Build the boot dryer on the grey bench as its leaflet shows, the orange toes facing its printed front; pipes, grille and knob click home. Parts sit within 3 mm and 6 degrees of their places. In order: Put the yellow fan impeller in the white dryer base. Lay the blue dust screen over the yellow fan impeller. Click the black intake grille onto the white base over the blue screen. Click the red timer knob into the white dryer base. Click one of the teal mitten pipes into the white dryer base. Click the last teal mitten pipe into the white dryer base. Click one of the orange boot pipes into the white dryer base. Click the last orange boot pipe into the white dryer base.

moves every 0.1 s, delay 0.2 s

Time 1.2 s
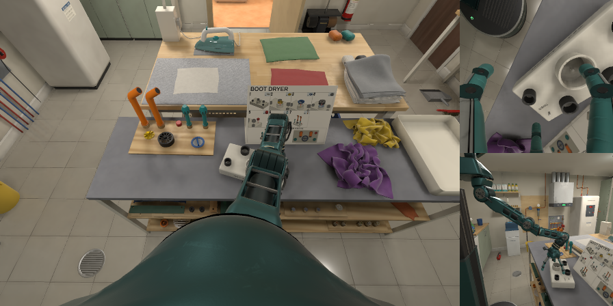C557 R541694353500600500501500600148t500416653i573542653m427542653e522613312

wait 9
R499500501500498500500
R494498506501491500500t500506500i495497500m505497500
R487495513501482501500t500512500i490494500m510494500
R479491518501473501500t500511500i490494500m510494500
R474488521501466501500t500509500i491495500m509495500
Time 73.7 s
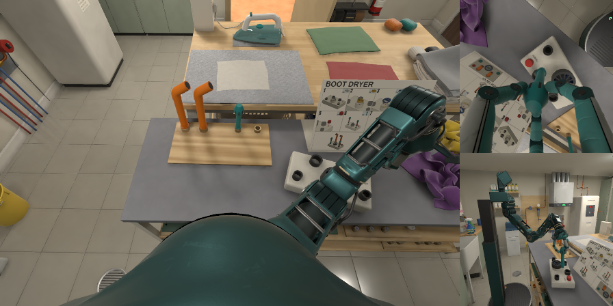C557 R615626325512599510401513494034t500475652i522513651m478513652e553616287

R503512492499501501500
hold
hold
Ri480490490
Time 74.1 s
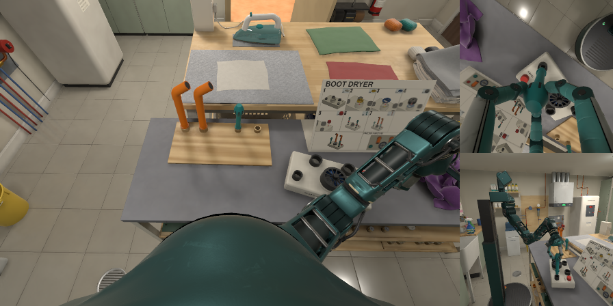C557 R619632318510599509401510495034t500475652i522513651m478513652e553618283

R500501500i480490490
R499507500500500499500i480490490
R498513500i480490490
R498514500i480490490m519490490
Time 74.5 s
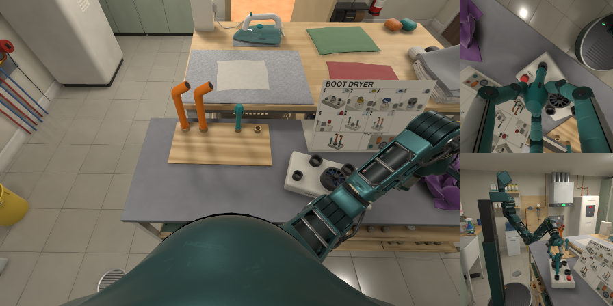C557 R619632318510599509401511495034t500475652i522513651m478513652e552619283

R500512500i480490490
R500512500i480490491m519490491
R500511500i480490491m519490491
R499511500i480490491m519490491
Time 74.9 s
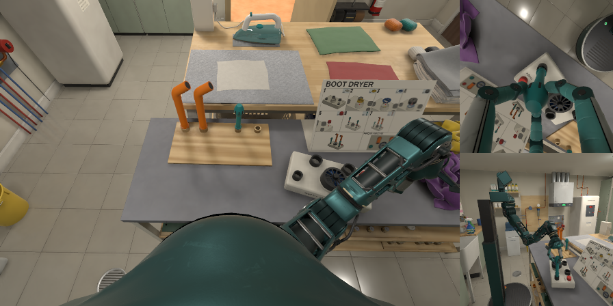C557 R618638318511599509401511495034t500475652i522513651m478513652e550622281

R499511500i480490490m519490490
R500507500i480490490m519490490
R500504500i480491490m519490490
Ri480491491m519490491
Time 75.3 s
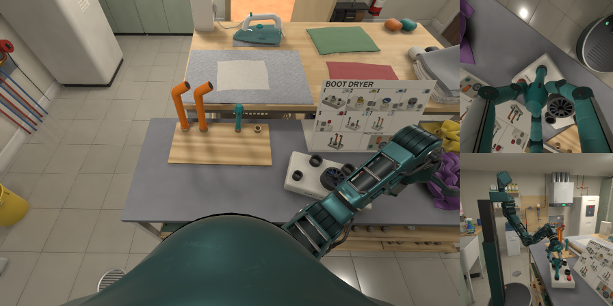C557 R619642318511599509401512495034t500475652i522513651m478513652e549624281

Ri480491491m519490491
Ri480491491m519490491
R500501500i480491491m519490491
R500498500i480491491m519490491
R500498500i480491491m519490491
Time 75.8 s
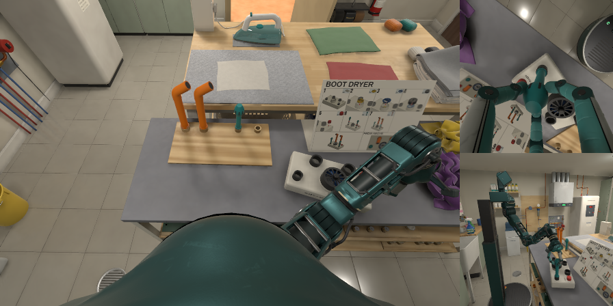C557 R619642318511599509401512495034t500475652i522513651m478513651e549623281

Ri480491490m520490490
Ri480491490m520490490
Ri480491490m520490490
Rt500511496i485493494m515493494
R500499500t500504499i495498498m505497498
Rt500499500i501500500m499500500
Rt500499500
Rt500498500i501501500m499501500
Rt500498500i501501500m498501500
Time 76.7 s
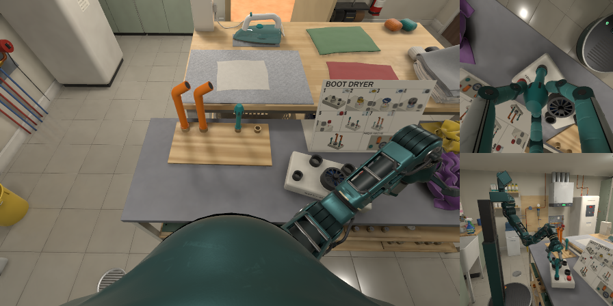C557 R618642318511599509401511495037t500474652i524514652m476514652e549623281

R500500500t500494500i505503500m495503500
Rt500493500i506504500m494504500
Rt500494500
hold
R500495500t500496500i503502500m497502500
